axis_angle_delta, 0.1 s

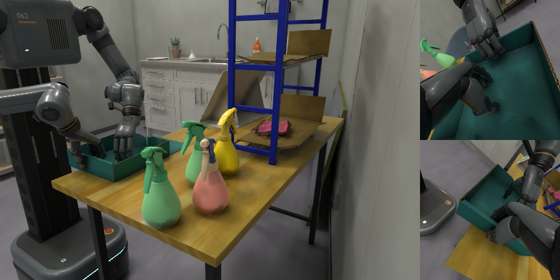R 444 -127 28, -2 -15 -99, -1 99 -15, 4, tips 17 45 121, 25 65 123, 6 66 122, -14 66 120. L 467 17 19, 1 0 -100, -51 86 0, 52, tips 17 -13 123, 27 -85 125, 6 -79 124, -16 -82 121. Base. Camera 1251 -613 413, -53 78 -34, 83 56 -1

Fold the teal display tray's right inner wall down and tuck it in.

right position: 0.2 -0.1 -1.1; rotation: 0.83 0.56 0.00 1.5; gripper: 0.0; thumb: 0.2 1.4 -0.6; index: -0.1 -0.8 -0.2; middle: 0.0 -0.3 0.0; ring: 0.0 -0.1 0.0
left position: 0.0 0.2 -1.9; rotation: 0.48 0.85 -0.21 0.9; gripper: 3.7; thumb: 0.1 -0.6 0.0; index: 0.0 0.5 0.0; middle: 0.0 0.0 0.1; ring: 0.0 0.0 0.0
base: 0.0 0.0 0.0
